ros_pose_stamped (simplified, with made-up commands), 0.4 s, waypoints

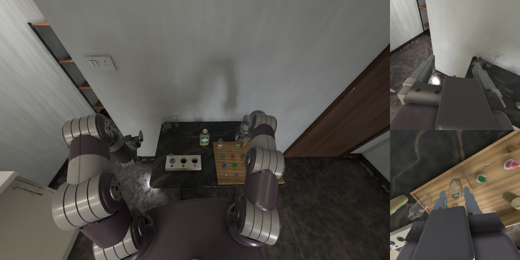R 570 -397 123, 14 -6 -99, -39 -92 0, 42. L 543 319 283, 90 24 -35, 26 -97 0, 94. Base. Head -6 49. Camera 22 -8 890, 65 -7 -75, -10 -100 0
right_pose: {position: {x: 0.5696, y: -0.3965, z: 0.1228}, orientation: {x: 0.977, y: -0.197, z: 0.075, w: 0.016}}
right_gripper: {position: 0.0424}
left_pose: {position: {x: 0.5435, y: 0.3186, z: 0.2831}, orientation: {x: -0.816, y: -0.107, z: -0.564, w: 0.074}}
left_gripper: {position: 0.0940}
base: {forward: 0.0000, left: 0.0000, turn_left: 0.000}
head: {pan: -0.099, tilt: 0.850}

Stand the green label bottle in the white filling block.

right_pose: {position: {x: 0.5697, y: -0.3969, z: 0.1233}, orientation: {x: 0.977, y: -0.197, z: 0.077, w: 0.016}}
right_gripper: {position: 0.0024}
left_pose: {position: {x: 0.5434, y: 0.3195, z: 0.2832}, orientation: {x: -0.817, y: -0.110, z: -0.562, w: 0.075}}
base: {forward: 0.0002, left: 0.0001, turn_left: 0.001}
head: {pan: -0.090, tilt: 0.848}
